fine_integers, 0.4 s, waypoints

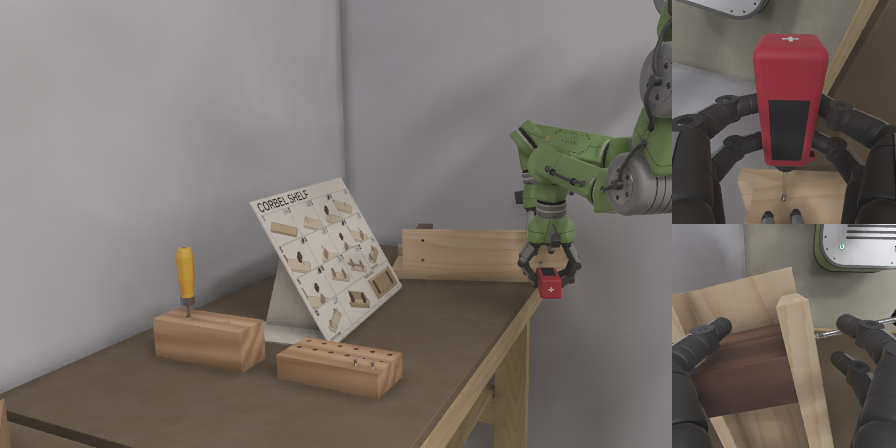R 363 -354 92, -16 -4 -99, -5 100 -3, 88, tips 18 -52 147, 18 52 146, -18 52 147, -18 -68 143. L 323 -172 52, 3 -19 -98, 97 26 -1, 34, tips 19 28 142, 18 -22 141, -18 -22 139, -18 28 144. Base. Camera 102 1188 420, 47 -87 -17, -88 -47 -4
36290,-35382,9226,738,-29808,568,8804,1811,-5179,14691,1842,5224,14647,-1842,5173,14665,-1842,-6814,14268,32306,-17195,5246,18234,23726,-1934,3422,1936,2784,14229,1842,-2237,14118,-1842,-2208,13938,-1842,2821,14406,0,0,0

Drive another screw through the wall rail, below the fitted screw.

35831,-34091,8460,928,-29685,124,8853,1812,-5208,14703,1842,5235,14614,-1842,5156,14702,-1842,-1207,14079,32885,-18262,5785,18202,23604,-1626,1891,1860,-2493,10740,1842,3683,8919,-1842,3604,9422,-1842,-3767,8408,2,0,-1
